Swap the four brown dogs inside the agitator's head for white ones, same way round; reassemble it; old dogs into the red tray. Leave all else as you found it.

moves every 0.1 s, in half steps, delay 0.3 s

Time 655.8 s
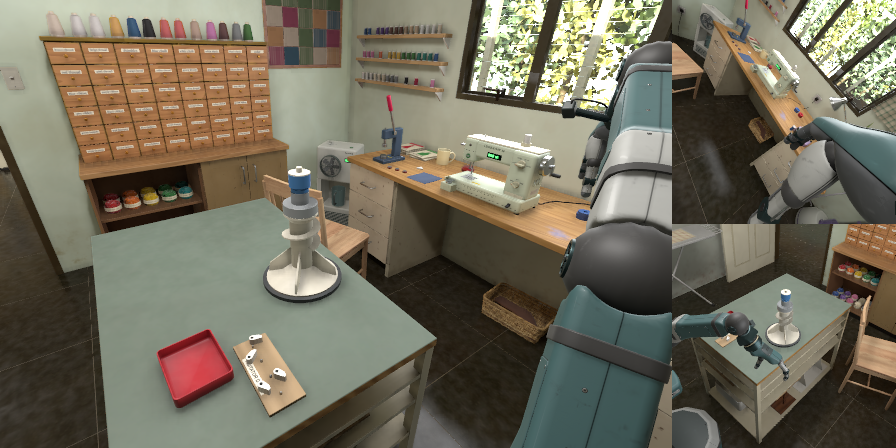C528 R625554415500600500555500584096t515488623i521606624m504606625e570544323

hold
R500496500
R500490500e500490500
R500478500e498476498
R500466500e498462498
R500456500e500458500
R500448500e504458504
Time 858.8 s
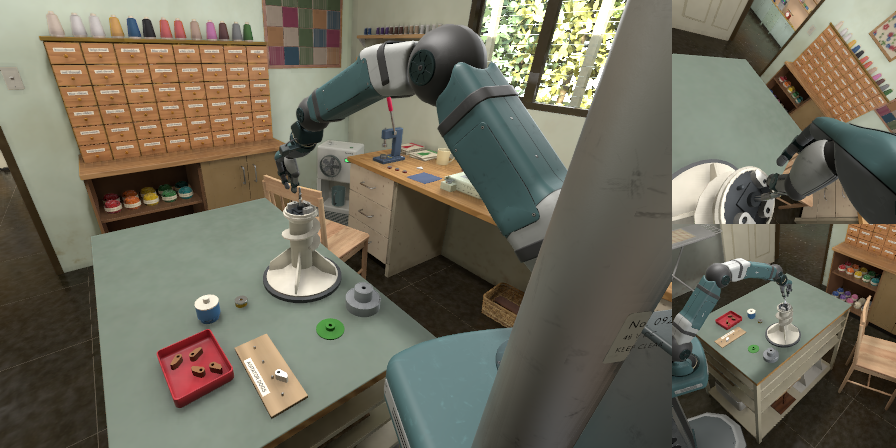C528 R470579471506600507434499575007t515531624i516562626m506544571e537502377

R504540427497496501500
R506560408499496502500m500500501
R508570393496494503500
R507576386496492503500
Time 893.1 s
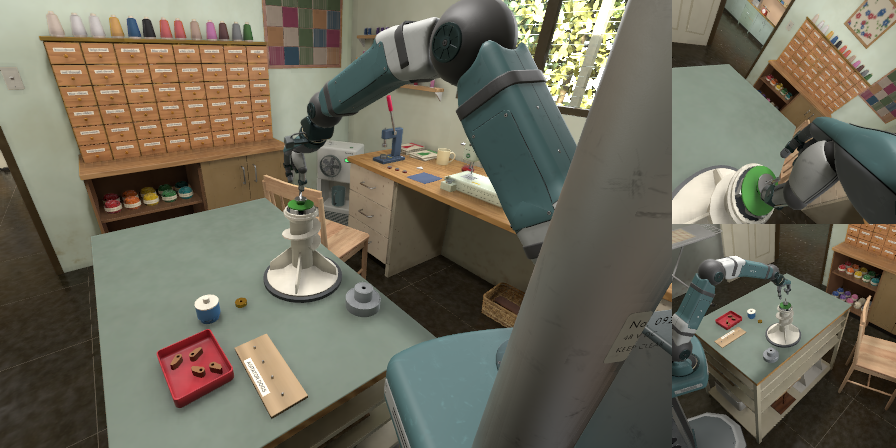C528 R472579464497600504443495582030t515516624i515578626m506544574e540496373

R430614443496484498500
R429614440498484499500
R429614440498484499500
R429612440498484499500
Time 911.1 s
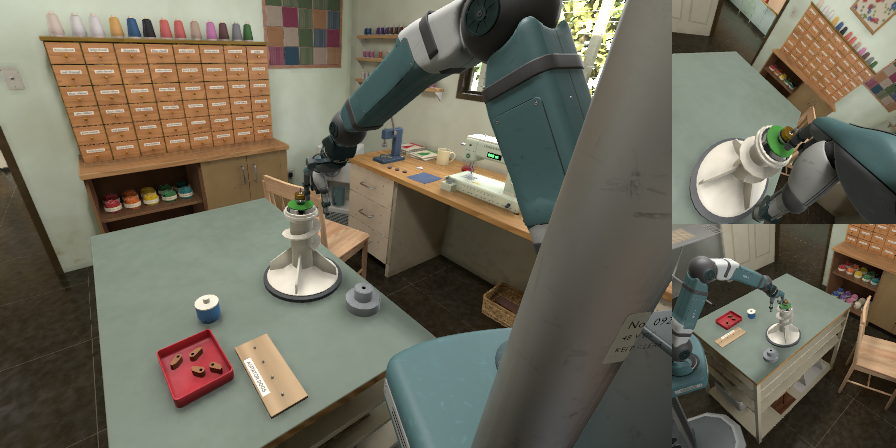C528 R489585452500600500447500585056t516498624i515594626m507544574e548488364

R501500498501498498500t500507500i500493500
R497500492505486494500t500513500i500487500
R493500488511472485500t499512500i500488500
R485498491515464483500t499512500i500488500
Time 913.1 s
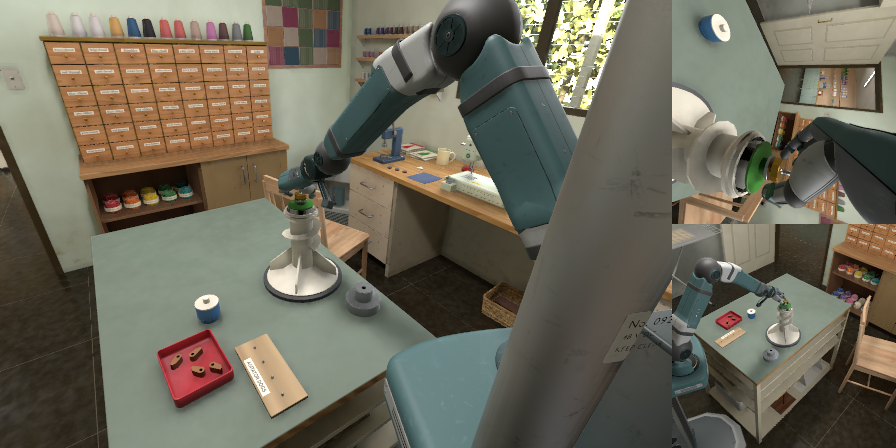C528 R477585467512566574401500516027t515518625i515576625m506543574e540494369

hold
R502500501t500506500i500495500
Rt500505500i500493500
Rt500505500i500493500
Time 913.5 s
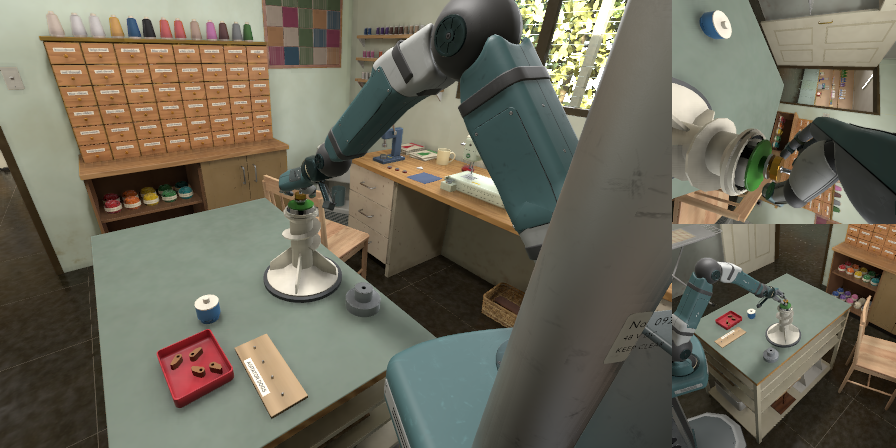C528 R477586467512566574401500516022t515522625i515574626m506543574e540494369

R500500500t500505500i500499500
Rt500502500
Rt501513496i502484495m500500499
Rt502526490i504470489m500500497
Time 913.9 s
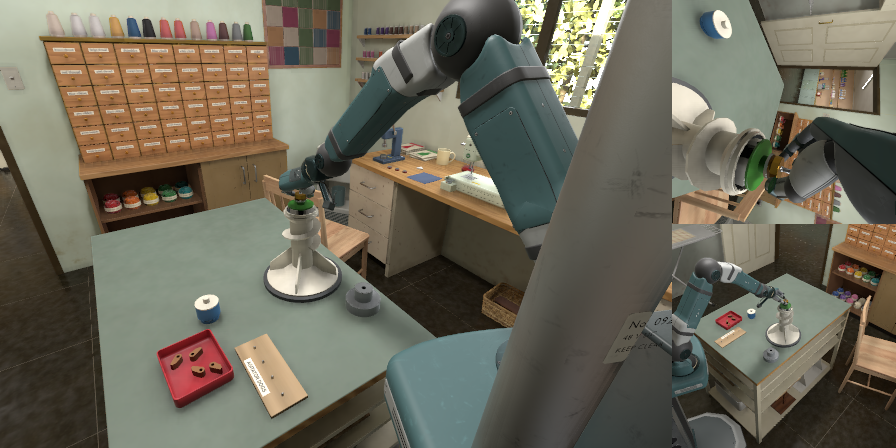C528 R477586467512566574401500516016t515527625i515571626m506543574e540494369

Rt504536484i507461483
Ri507463484m500500497
R498500495m500500497
R497502492497502501500m500500497
R497500496475512506500m500500497
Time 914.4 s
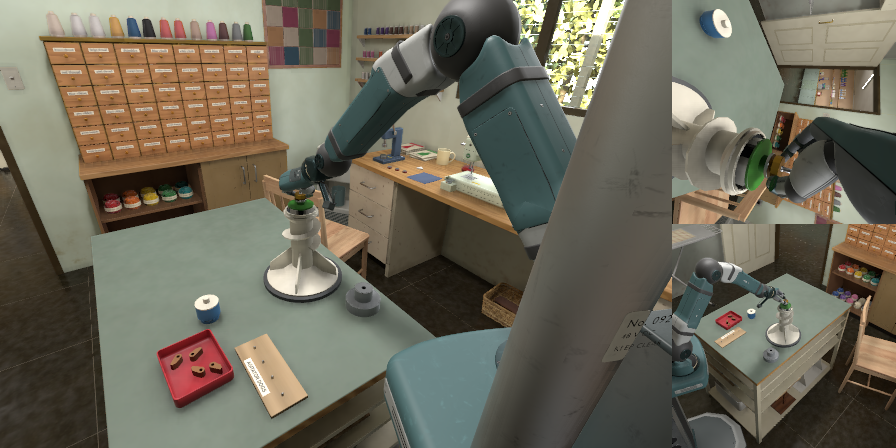C528 R477586468512566574401500516011t515529624i515567625m506543571e540494370

R497496501453528511500
R496494505445538514500m500500497
R497494505448542517500
R499496506456544519500i506466485m500500497
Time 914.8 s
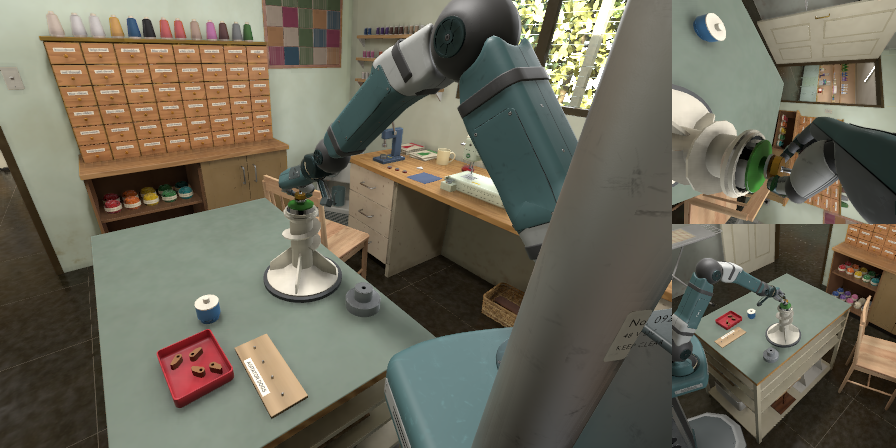C528 R477586467515577562403499525012t513528624i515567625m506543568e540495370

R499498506459546521500
R502498505465548523500t509536484m500501498
R504500506469546523500
R505500504480530515500
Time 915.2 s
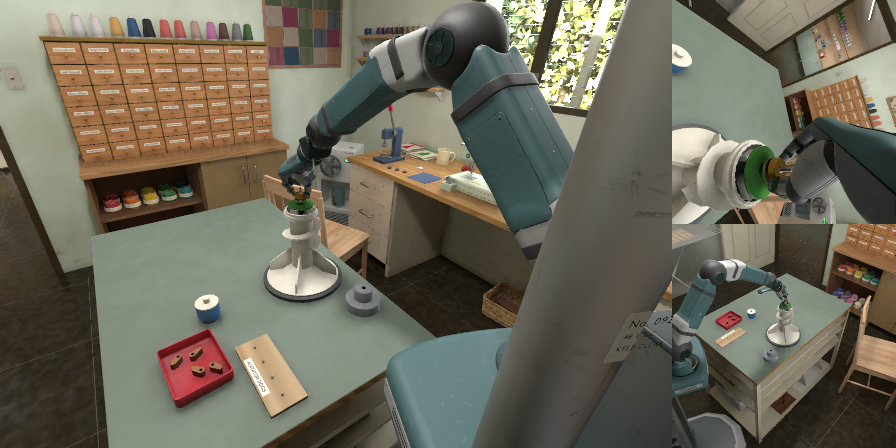C528 R477585468517594529415499553012t511528624i516566625m506544564e539498374

R504500502491514505500
Rt511536484m500501499
hold
Rt512536484
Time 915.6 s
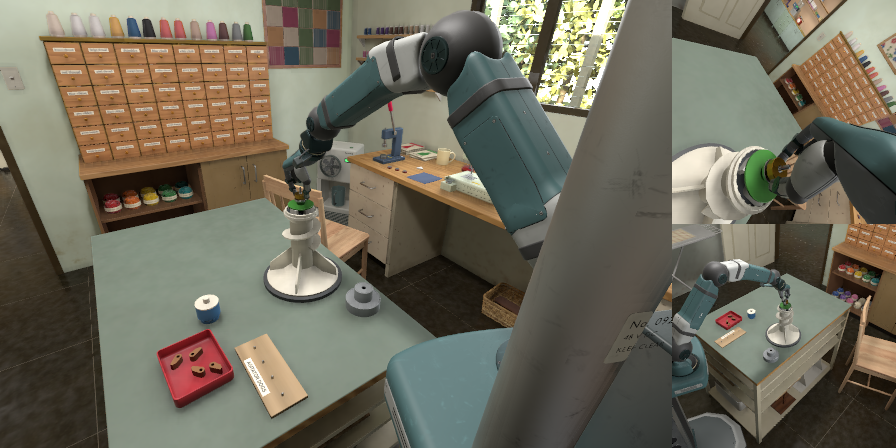C528 R477585468511599512429500570012t511528624i517566625m506544563e539499376

hold
hold
R504502502488524512500t512536483
R505500503478548527500
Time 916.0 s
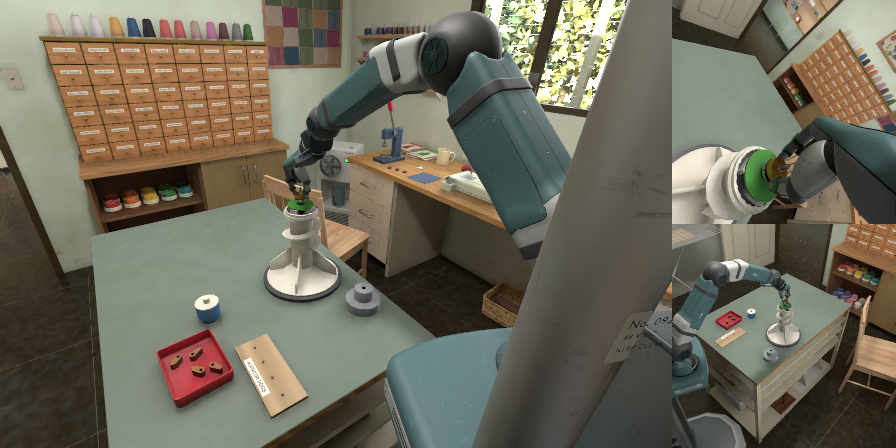C528 R477585468511599512429500570012t512528624i517566625m506545562e539499376

R507502503475560535500
R509502504478560538500
R508502502483560541500
R509502500485556542500t513536484i504466485
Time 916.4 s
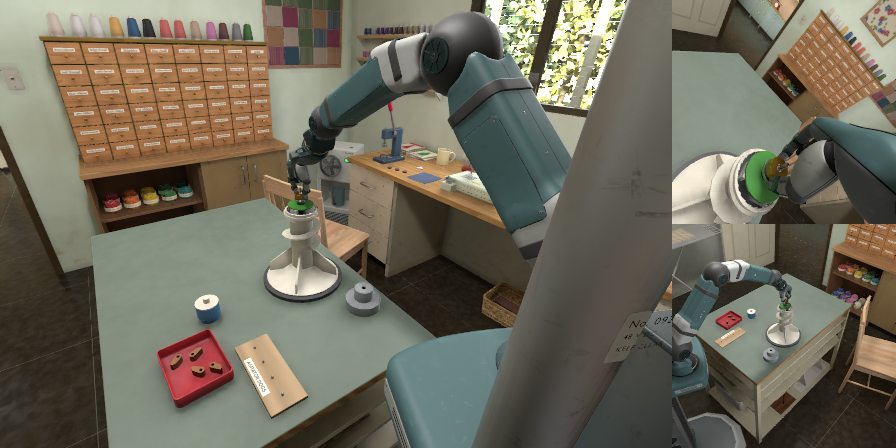C528 R477585468497600499449499586012t512529624i517566625m506545562e540499376

R506502501491536529500
R504502502497516512500
hold
Rt515535484
